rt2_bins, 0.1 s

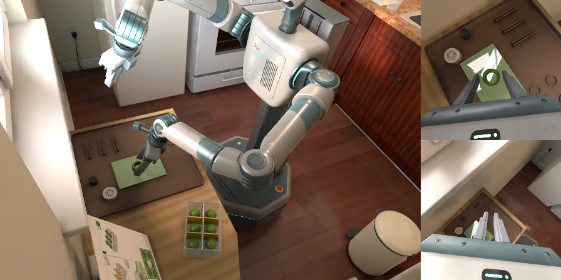R 707 -120 364, 18 -39 -90, -90 -44 1, 17. L 695 11 39, 35 -23 -91, -54 -84 0, 68. Base. Camera 946 699 1041, -43 -50 -75, -83 55 11

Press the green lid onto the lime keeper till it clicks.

0 128 128 128 128 128 128 222 128 128 127 128 128 128 120 128 128 128
